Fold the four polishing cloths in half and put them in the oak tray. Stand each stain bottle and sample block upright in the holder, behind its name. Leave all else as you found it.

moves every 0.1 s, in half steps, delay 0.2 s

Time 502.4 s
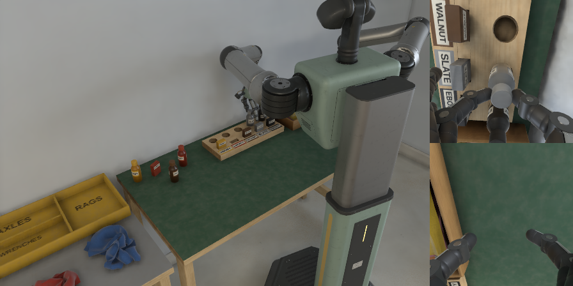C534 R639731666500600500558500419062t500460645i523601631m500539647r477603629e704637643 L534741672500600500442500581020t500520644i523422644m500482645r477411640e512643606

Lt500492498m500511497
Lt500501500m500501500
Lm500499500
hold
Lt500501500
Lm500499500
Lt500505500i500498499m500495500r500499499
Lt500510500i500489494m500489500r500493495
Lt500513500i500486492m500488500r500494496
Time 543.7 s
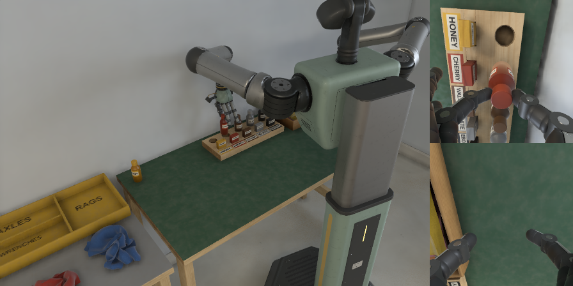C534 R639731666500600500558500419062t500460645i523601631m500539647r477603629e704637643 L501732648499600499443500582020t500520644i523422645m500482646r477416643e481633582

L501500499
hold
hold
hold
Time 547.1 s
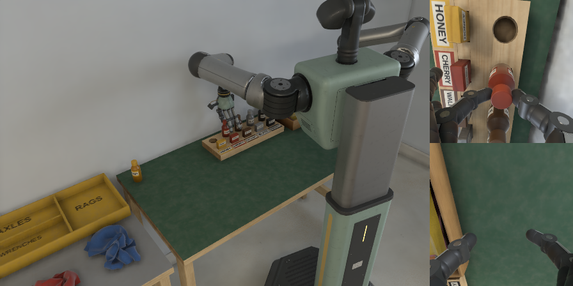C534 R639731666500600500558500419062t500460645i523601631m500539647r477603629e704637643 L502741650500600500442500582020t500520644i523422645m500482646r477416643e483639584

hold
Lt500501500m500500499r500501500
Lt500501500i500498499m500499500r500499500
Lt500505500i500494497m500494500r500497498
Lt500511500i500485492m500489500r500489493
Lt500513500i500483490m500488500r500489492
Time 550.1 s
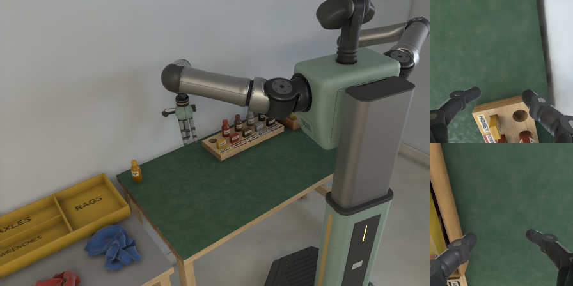C534 R639731666500600500558500419062t500460645i523601631m500539647r477603629e704637643 L455731613500600500475500597051t500535645i523398629m500467646r477397629e463633544

L417500447500524500500e496508479
L419500445500524500500e496514482
L417500444499524501500e497514489
L419498445499524501500e499508499
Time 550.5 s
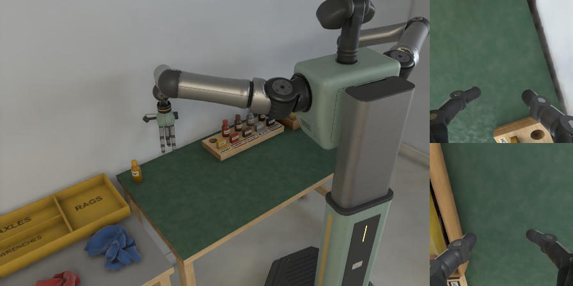C534 R639731666500600500558500419062t500460645i523601631m500539647r477603629e704637643 L436731601500600500491500600051t500535645i523398629m500467646r477397629e461634536

L419498445500524500500e499512504
L420500447501524501500e500512511
L427500451499522501500e501512521
L437498458499518501500e503508531
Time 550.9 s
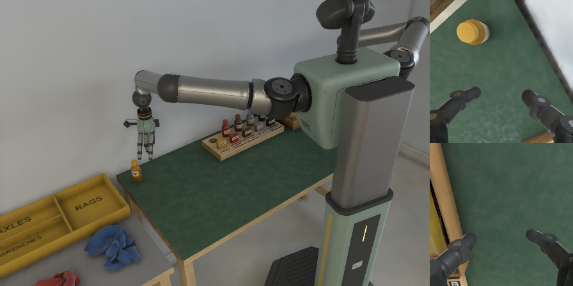C534 R639730666500600500558500419062t500460645i523601631m500539647r477603629e704636643 L417731589500600500510500600051t500535645i523398629m500467646r477397629e461637534

L454502470499514501500e501510530
L471506478500510503500e504518524
L487510490e501518513
L497508494
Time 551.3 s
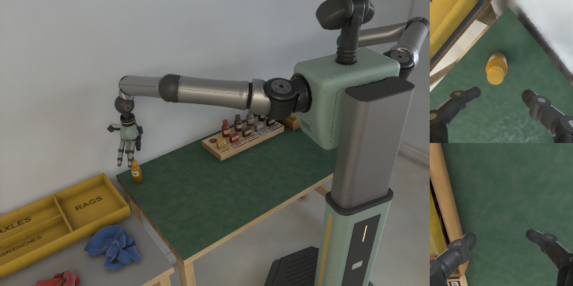C534 R639730666500600500558500419062t500460645i523601631m500539647r477603629e704637643 L403732580500600500524500597051t500535645i523398629m500467646r477397629e461639538

L503504497500500500500
hold
hold
hold
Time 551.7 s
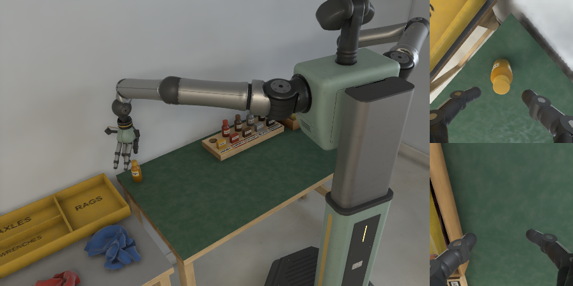C534 R639730666500600500558500419062t500460645i523601631m500539647r477603629e704637643 L401735579500600500526500597051t500535645i523398629m500467646r477397629e461641539

L501496499
hold
L504502499
L504510499
L504518499
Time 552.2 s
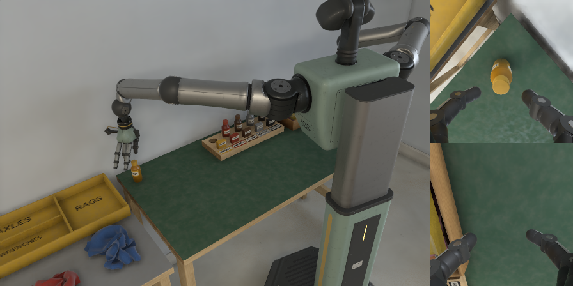C534 R639730666500600500558500419062t500460645i523601631m500539647r477603629e704637643 L401734579500600500526500597051t500535645i523398629m500467646r477397629e461641540

L504524499
L504526499
L504522499
L504516499
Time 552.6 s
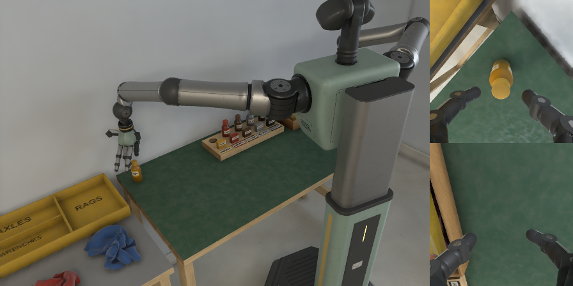C534 R639730666500600500558500419062t500460645i523601631m500539647r477603629e704637643 L401739579500600500526500597051t500535645i523398629m500467646r477397629e461643540

L504508499
L503502497
hold
hold
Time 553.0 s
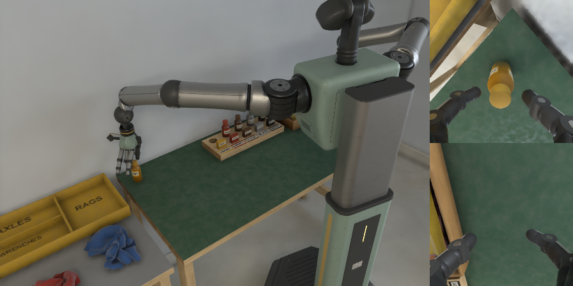C534 R639730666500600500558500419062t500460645i523601631m500539647r477603629e704637643 L401743579500600500526500597051t500535645i523398629m500467646r477397629e461645541

hold
hold
hold
L506496500
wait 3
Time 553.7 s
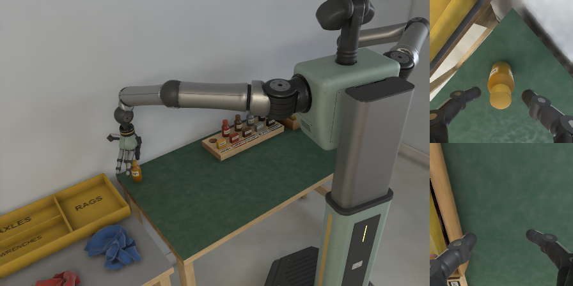C534 R639730666500600500558500419062t500460645i523601631m500539647r477603629e704637643 L402743579500600500526500597051t500535645i523398629m500467646r477397629e461645540

Lt500497500m500503500
Lt500493500m500506500
L504496499t500490500m500509500
Lt500488500m500511500
Lt500492500m500508500
Lt500496499i500501501m500506499r500501501
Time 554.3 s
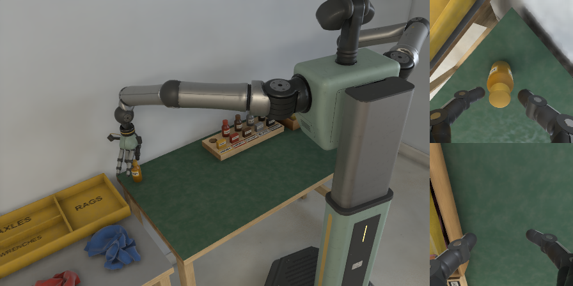C534 R639730666500600500558500419062t500460645i523601631m500539647r477603629e704637643 L402743580500600500526500597037t500529645i523398629m500473646r477397629e461645540

Lt500499500i500499500m500500501r500499500
Lt500497500m500502500
Lt500498500m500503500r500501500
Lt500492498i500503502m500513496r500503503
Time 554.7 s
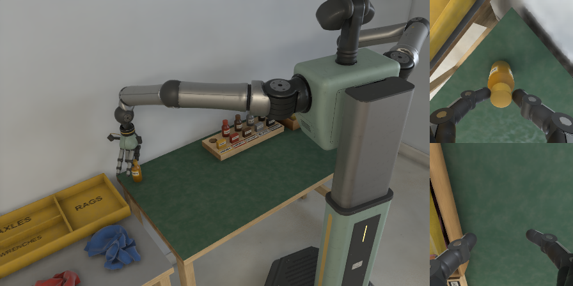C534 R639730666500600500558500419062t500460645i523601631m500539647r477603629e704637643 L402743579500600500526500597026t500523644i523397629m500479646r477397629e461645540

Lt500486495i500505505m500521491r500505504
Lt500485494i500507506m500522490r500506505
Lt500485494i500507505m500522491r500507505
Li500506505r500505504
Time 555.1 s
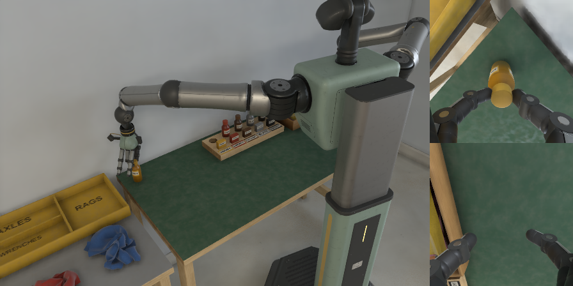C534 R639730666500600500558500419062t500460645i523601631m500539647r477603629e704637643 L402743579500600500526500597020t500520644i523402634m500482645r477403634e461645540

Li500505504r500504503
Li500506504r500505503
Li500503502r500502502
hold
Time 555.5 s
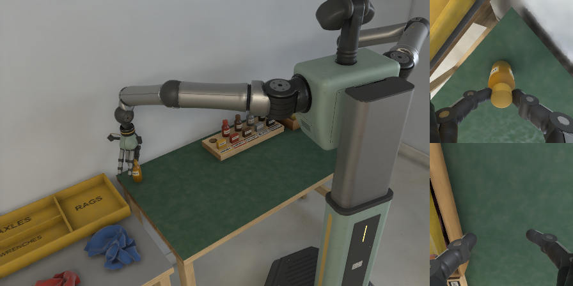C534 R639730666500600500558500419062t500460645i523601631m500539647r477603629e704637643 L402743580500600500526500597020t500520644i523409638m500482646r477409639e461645540

Lr500503501
L503492497
L504486499r500504502
L506478500500498500500r500506503
L507470501
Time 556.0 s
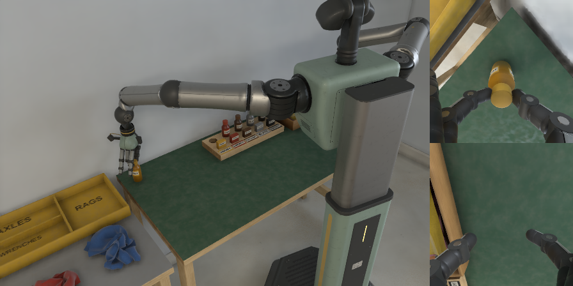C534 R639730666500600500558500419062t500460645i523601631m500539647r477603629e704637643 L402743579500600500526500597020t500520644i523414642m500482646r477415642e461645540

L517466509501496501500
L531472517500490500500r500503501
L546478530500486500500
L560484542500482500500
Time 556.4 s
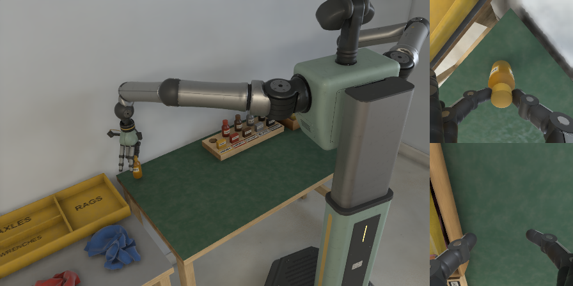C534 R639730666500600500558500419062t500460645i523601631m500539647r477603629e704637643 L403737580500600500524500597020t500520644i523414642m500482646r477420644e461642537

L572488547500480500500
L576488549500478500500
L576488549501476499500
L576488552501476499500
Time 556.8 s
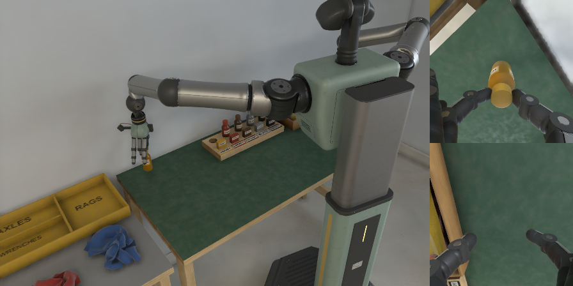C534 R639730666500600500558500419062t500460645i523601631m500539647r477603629e704637643 L415734589500600500511500599020t500520644i523414642m500482646r477422645e460640534

L574488550500478500500
L576488549500478500500
L577488550501478499500e504490527
L576488552501478499500e507484538
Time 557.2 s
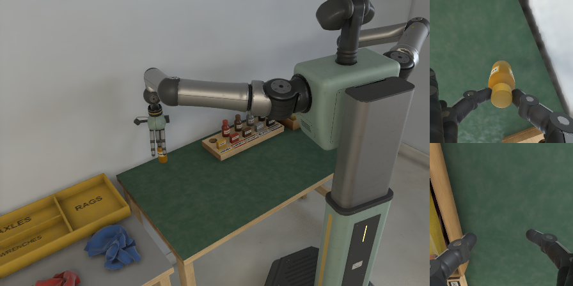C534 R639730666500600500558500419062t500460645i523601631m500539647r477603629e704637643 L431732600500600500493500600020t500520644i523414642m500482646r477422645e461640536

L574488550500476500500e508486543
L573490549500476500500e509490544
L574492550501478499500e512486547
L573494549501478499500e516482554
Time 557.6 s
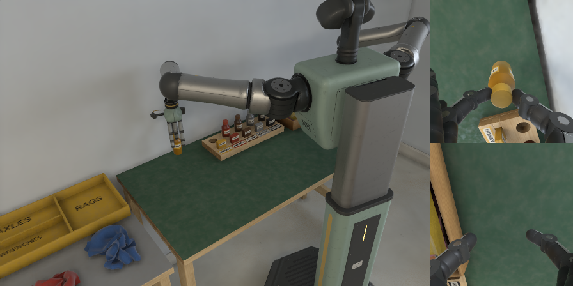C534 R639731666500600500558500419062t500460645i523601631m500539647r477603629e704636643 L448730611500600500476500597020t500520644i523414642m500482646r477422645e462637542

L573496549500478500500e516492554
L574498550500478500500e519502560
L572500550500480500500e521504558
L569498547501480499500e525490557
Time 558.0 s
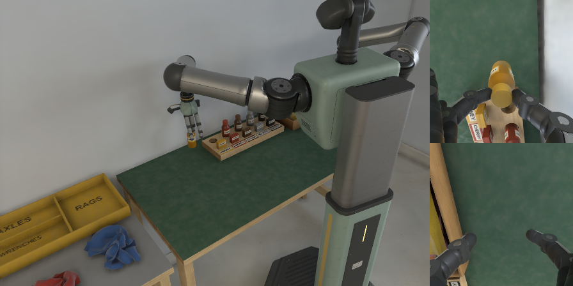C534 R639730666500600500558500419062t500460645i523601631m500539647r477603629e704637643 L464729623500600500460500592020t500520644i523414642m500482646r477422645e465634552

L560500539501482499500e526484553
L551500534501486501500
L541504527500490500500
L531508520501494499500
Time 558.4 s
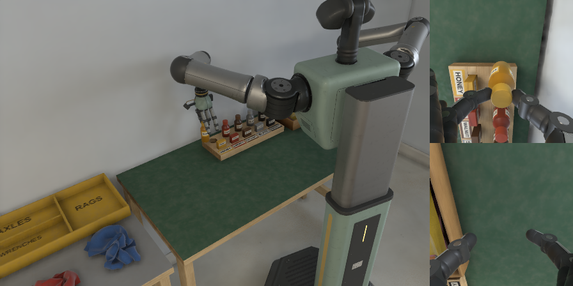C534 R639731666500600500558500419062t500460645i523601631m500539647r477603629e704637643 L478730633500600500446500584020t500520644i523414642m500482646r477422645e470633564

L522508514
L513506507
L506502503
hold
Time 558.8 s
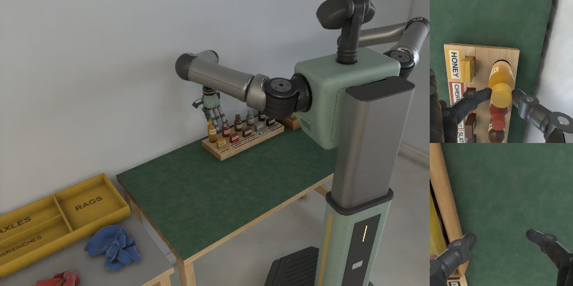C534 R639731666500600500558500419062t500460645i523601631m500539647r477603629e704637643 L486732638500600500442500581020t500520644i523414642m500482646r477422645e473634570

hold
L500498497500498500500
hold
hold
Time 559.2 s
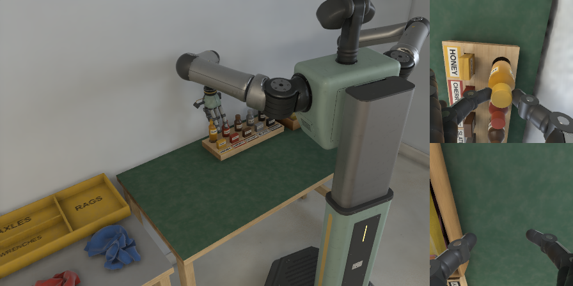C534 R639731666500600500558500419062t500460645i523601631m500539647r477603629e704637643 L487732639500600501442500582020t500520644i523414642m500482646r477422645e473634570

L499500496
L497504494
L497506494
L499508496
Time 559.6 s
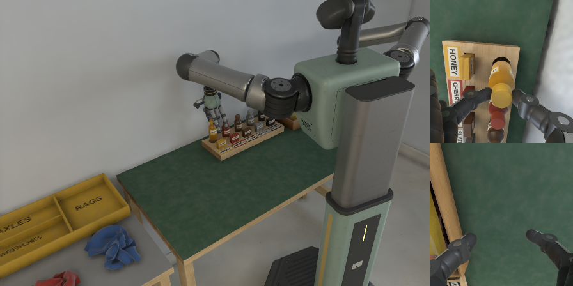C534 R639731666500600500558500419062t500460645i523601631m500539647r477603629e704637643 L486732639500600500441500581020t500520644i523414642m500482646r477422645e473634570

L499508496
L500508497
L500508497
L501508499
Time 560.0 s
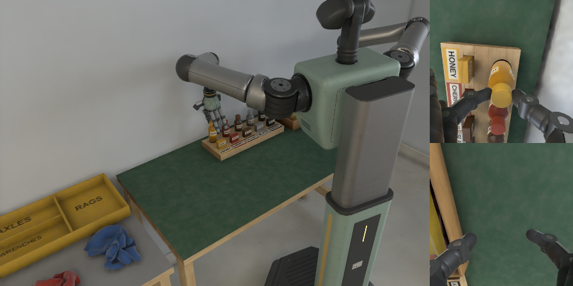C534 R639731666500600500558500419062t500460645i523601631m500539647r477603629e704637643 L486735638500600500441500581020t500520644i523414642m500482646r477422645e473635570

L501508499
L500510497
L500510497
L500508497
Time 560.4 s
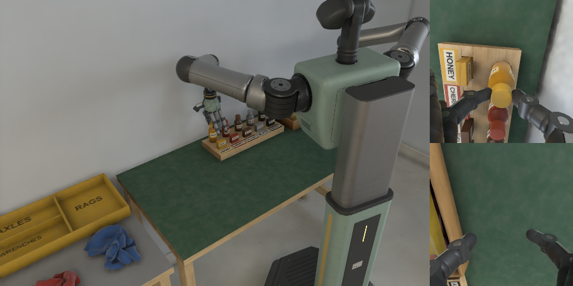C534 R639731666500600500558500419062t500460645i523601631m500539647r477603629e704637643 L486737639500600500441500581020t500520644i523414642m500482646r477422645e473637571

L501508499
L501508499
L500506497
L500504497
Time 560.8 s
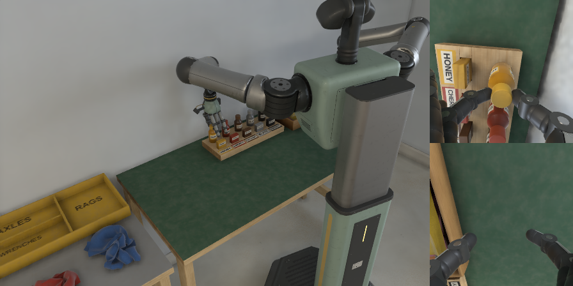C534 R639731666500600500558500419062t500460645i523601631m500539647r477603629e704637643 L486739639500600500441500581020t500520644i523414642m500482646r477422645e473638571

hold
hold
Rt500498500m500502500 Lt500489496m500516494
Rt500495500m500505500 Lt500496499i500499500m500506498
Rt500491500m500508500 Lt500501500m500499500
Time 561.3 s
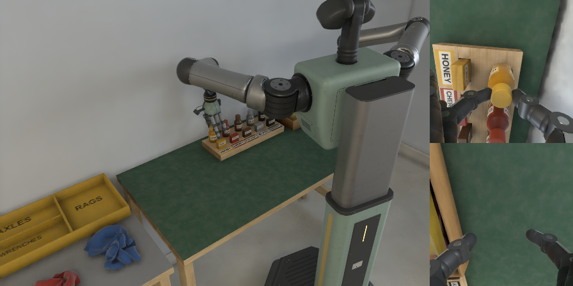C534 R639731666500600500558500419062t500460645i523601631m500539647r477603629e704637643 L486741639500600501441500581020t500520644i523414642m500482646r477422645e473639571

Rt500489500m500511500
Rt500488500m500512500 Lt500501500
Rt500488500m500512500 Lt500501500i500502501m500499500
Rt500487500m500511500 Lt500503500i500501501m500497500r500498499
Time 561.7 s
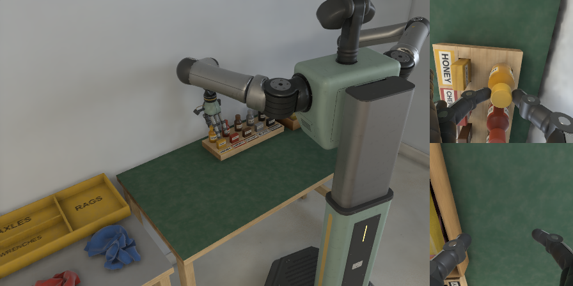C534 R639731666500600500558500419080t500451645i523601631m500548647r477603629e704637643 L486741639500600500441500581023t500521644i523413641m500480646r477422645e473639571

Rt500486500m500511500 L500500497t500508500i500494496m500492500r500491495
Rt500488500m500511500 Lt500512500i500489492m500489500r500486492
Rt500490500m500512499 Lt500513500i500493495m500488500r500486492
Rt500493501m500510500 Lt500513500i500489491m500488500r500489493
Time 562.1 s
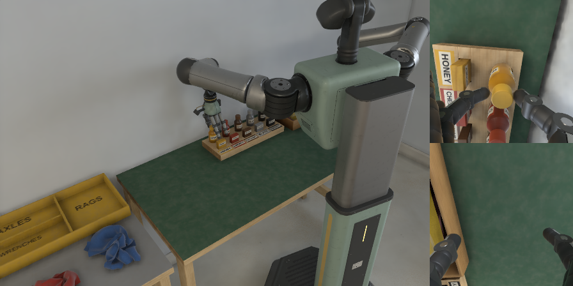C534 R639731666500600500558500419109t500436645i523601630m500562647r477603629e704637643 L486741638500600500441500581033t500526644i523411640m500476646r477417642e473639571

Rt500494500m500506500 Lt500512500i500490492m500488500r500491493
Rt500495499 Lt500513501i500492494m500488501r500492494
Lt500513500i500493494m500488500
Lt500513500m500488500r500496497
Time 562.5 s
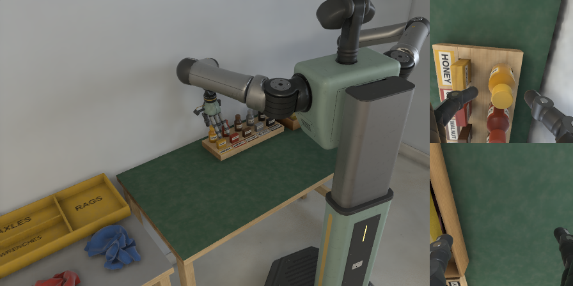C534 R639731666500600500558500419126t500427646i523601630m500574647r477603629e704637643 L486741638500600500441500581061t500540644i523403634m500461646r477403633e473639571

Lt500513500i500498498m500488500
Rt500499500 Lt500513500m500488500r500499499
Lt500513500m500488500
Lt500512500m500488500
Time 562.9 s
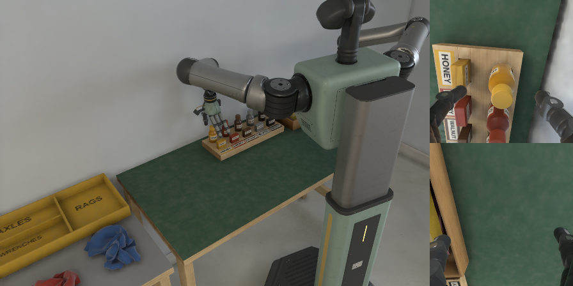C534 R639731666500600500558500419126t500425645i523601630m500574647r477603629e704637643 L486741638500600500441500581090t500555645i523398630m500447647r477398630e473639571

Lt500512500m500489500
Lt500512500m500489500
Lm500492500
Lm500496500
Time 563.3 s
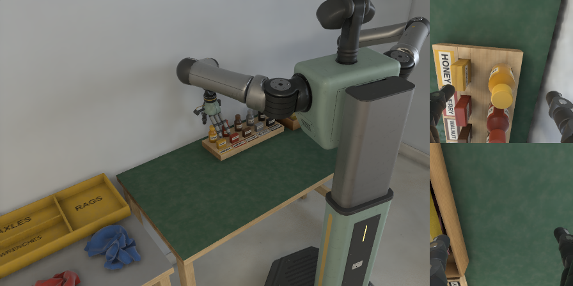C534 R639731666500600500558500419126t500424645i523601630m500574647r477603629e704637643 L486741638500600500441500581119t500569645i523398629m500432647r477398629e473639571

hold
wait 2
L501496499
L501488499
L501476496
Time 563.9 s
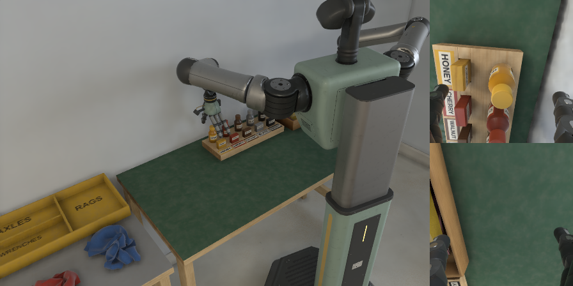C534 R639731666500600500558500419126t500424645i523601630m500574647r477603629e704637643 L486741638500600500441500581126t500576645i523398629m500426647r477398629e473639571

L500462494
L500454489
L500460469500498500500
L499470445500494500500e481482457
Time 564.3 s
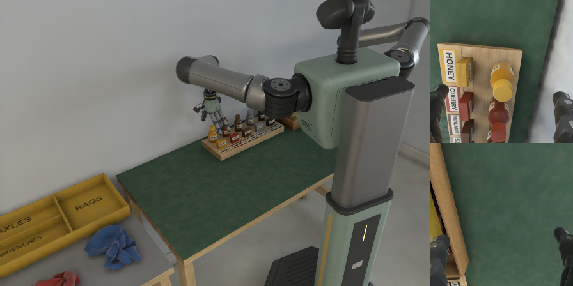C534 R639731666500600500558500419126t500424645i523601630m500574647r477603629e704637643 L486736638500600501441500581126t500576645i523398629m500426647r477398629e472636570

L499484422500490500500
L500492405500490500500
L500498400499490499500
L498500398499488499500
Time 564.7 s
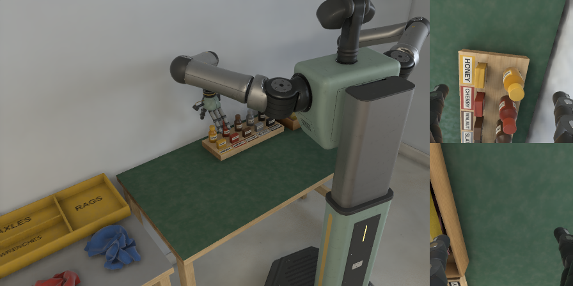C534 R639731666500600500558500419126t500424645i523601630m500574647r477603629e704637643 L486730628500600501438499579126t500576645i523398629m500426647r477398629e468633559

L497502400497488500500
L494504400497488500500
L492508404500488500500e490516409
L491510402500486500500
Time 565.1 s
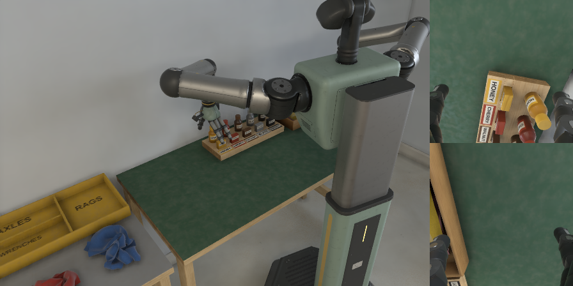C534 R639731666500600500558500419126t500424645i523601630m500574647r477603629e704637643 L485730606500600500432500573126t500576645i523398629m500426647r477398629e462636540

L490510401499486499500
L490510404499488499500
L490510409500488500500
L492508424500490500500
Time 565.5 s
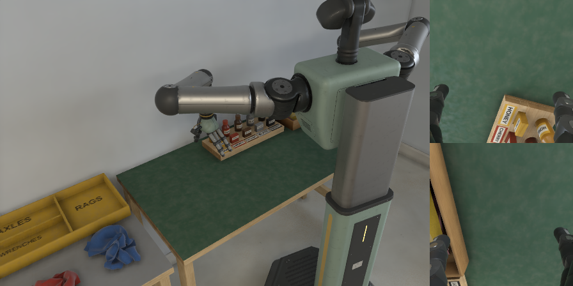C534 R639730666500600500558500419126t500424645i523601630m500574647r477603629e704637643 L483732584500600500425500566126t500576645i523398629m500426647r477398629e460641518

L498506449499494499500
L502502476
L500500489499498501500
L497498489
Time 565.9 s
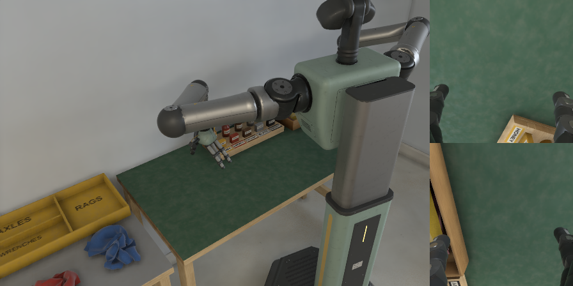C534 R639730666500600500558500419126t500424645i523601630m500574647r477603629e704637643 L481734568501600501420500560126t500576645i523398629m500426647r477398629e464648499

L497498486499498501500e502500490
L499498484e502498490
L500500486500498500500e502498490
Re500500500 L500500486e503490492
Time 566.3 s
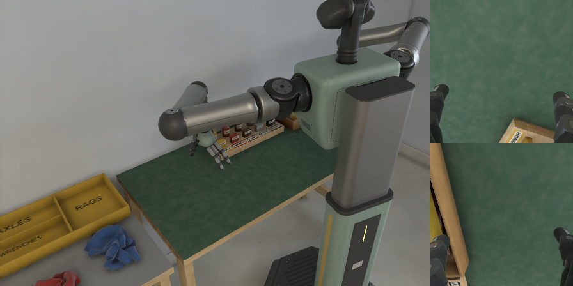C534 R639731666500600500558500419126t500424645i523601630m500574647r477603629e704636643 L480734566500600500419500559126t500576645i523398629m500426647r477398629e465649497

L500500486500498500500e503490489
L499500482500498500500e504494484
L499500484e504498487
Le500500497
